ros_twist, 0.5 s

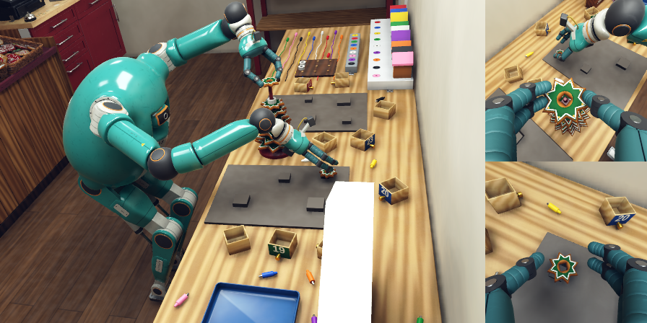R 787 -263 73, 70 20 -68, 41 -90 16, 55, tips 0 -37 145, 12 36 146, -12 36 147. L 601 -101 259, 46 -49 -74, -79 -61 -9, 41, tips 0 29 145, 12 -26 146, -12 -31 147. Base. Camera 920 -1399 866, -27 79 -56, 96 23 -14

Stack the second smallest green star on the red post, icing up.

right_twist: {linear: {x: 0.000, y: 0.000, z: 0.000}, angular: {x: 0.00, y: 0.00, z: 0.00}}
right_gripper: {position: 0.056}
right_thumb: {thumb_x: 0.000, thumb_y: 0.000, thumb_z: 0.000}
right_index: {index_x: 0.000, index_y: 0.000, index_z: 0.000}
right_middle: {middle_x: 0.000, middle_y: 0.000, middle_z: 0.000}
left_twist: {linear: {x: 0.000, y: -0.001, z: -0.015}, angular: {x: 0.00, y: 0.00, z: 0.00}}
left_gripper: {position: 0.025}
left_thumb: {thumb_x: 0.000, thumb_y: 0.004, thumb_z: 0.000}
left_index: {index_x: 0.000, index_y: -0.002, index_z: 0.000}
left_middle: {middle_x: 0.000, middle_y: -0.003, middle_z: 0.000}
cmd_vel: {linear: {x: 0.000, y: 0.000}, angular: {z: 0.000}}
